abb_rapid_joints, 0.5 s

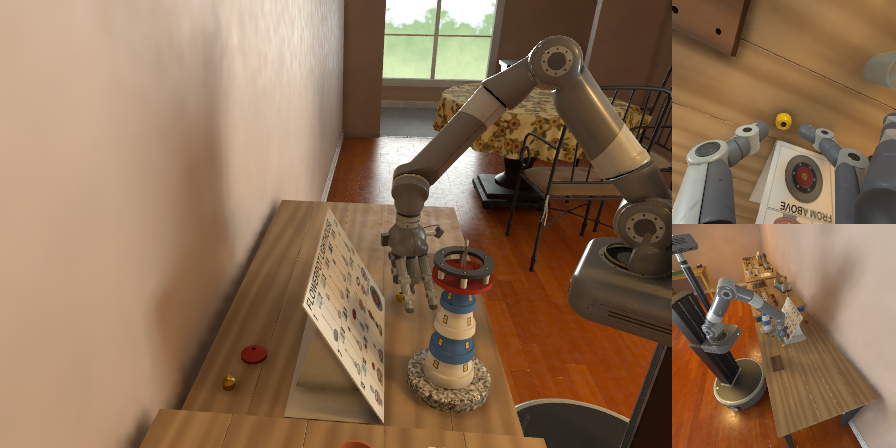R joints 1 35 24 110 -34 46 -114, 547 164 53, 1 0 -100, -75 66 -1, 40, tips 0 -33 176, 30 125 157, 0 30 178, -30 125 157. Torso joints 645. Base. Camera 72 1185 759, 50 -75 -43, -83 -56 1
MoveAbsJ [1.0,34.7,24.2,109.9,-34.2,46.0,-113.9], vmax, fine, tool0;
g_MoveTo 39.8;
Set_thumb [0.0,-32.9,175.8];
Set_index [30.3,124.6,157.0];
Set_middle [0.0,30.2,178.0];
Set_ring [-30.3,124.6,156.7];
Set_torso [645.5];
Set_base [0.0,0.0,0.0];

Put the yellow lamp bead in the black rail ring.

MoveAbsJ [0.5,36.2,23.6,109.8,-34.6,44.5,-112.9], vmax, fine, tool0;
g_MoveTo 40.0;
Set_thumb [0.0,-32.8,175.9];
Set_index [30.3,124.7,156.8];
Set_middle [0.0,30.6,178.1];
Set_ring [-30.3,124.7,156.6];
